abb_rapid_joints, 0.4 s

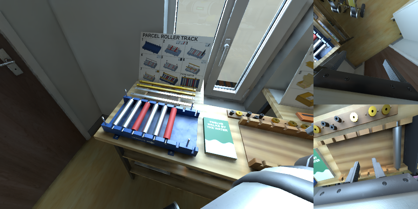R joints 98 134 -90 107 -93 97 13, 103 -599 126, 0 1 -100, -64 -76 -1, 37. L joints 152 63 -123 103 -60 107 -143, 360 329 340, 0 0 -100, 0 100 0, 110. Torso joints 421. Base. Head -23 44. Camera 116 -32 449, 67 -28 -69, -39 -92 0
T_ROB_R: MoveAbsJ [97.7,134.0,-89.5,106.7,-93.0,97.4,12.6], vmax, fine, tool0;
T_ROB_R: g_MoveTo 37.1;
T_ROB_L: MoveAbsJ [151.5,62.6,-122.9,102.7,-59.7,107.2,-143.1], vmax, fine, tool0;
T_ROB_L: g_MoveTo 110.0;
Set_torso [421.2];
Set_base [0.0,0.0,0.0];
Set_head [-22.9,43.5];

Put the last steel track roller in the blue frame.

T_ROB_R: MoveAbsJ [96.6,135.0,-88.3,89.1,-94.8,96.5,-6.1], vmax, fine, tool0;
T_ROB_L: MoveAbsJ [151.5,62.5,-122.9,102.6,-59.7,107.3,-143.2], vmax, fine, tool0;
